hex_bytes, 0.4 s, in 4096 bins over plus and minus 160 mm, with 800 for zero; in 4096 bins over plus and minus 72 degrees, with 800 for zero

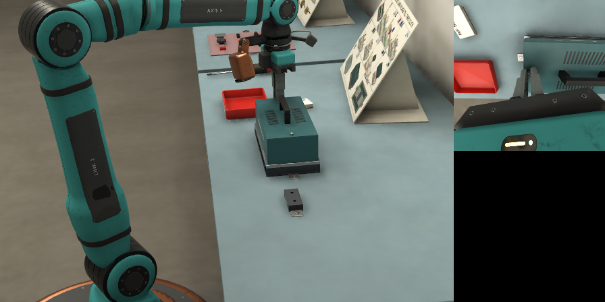R 94 673 1712, 0 100 -1, 32 -1 -95, 7. Base. Camera 782, -2 43 90, 100 5 0

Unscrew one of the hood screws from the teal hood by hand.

7F88028017FC7FB881D7E800800800
